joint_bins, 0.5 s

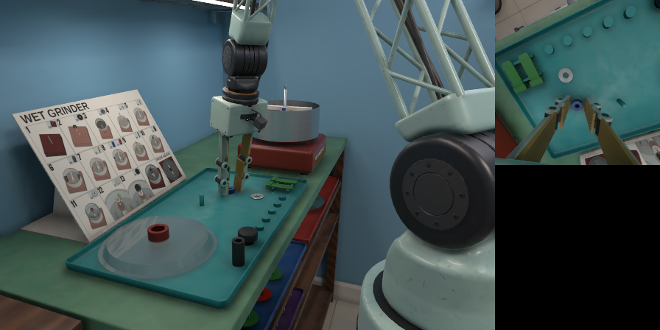R joints 37 28 131 7 12 -14, 525 -365 31, 15 -9 -98, 50 87 0, 39. Torso joints 22. Base. Camera 118 536 408, 35 -88 -31, -93 -37 0

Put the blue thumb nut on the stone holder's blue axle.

128 128 128 128 129 128 38 128 128 128 128
